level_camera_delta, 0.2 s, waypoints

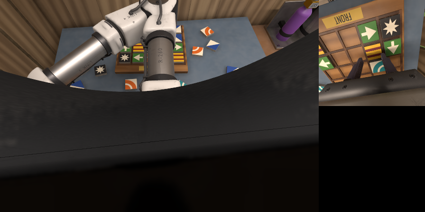R -279 513 141, -1 100 1, -100 -1 -8, 52. Base. Head -6 66. Camera 579, 0 91 41, 100 0 0

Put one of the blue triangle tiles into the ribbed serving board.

R527493528500505499500 B500500500 E500500
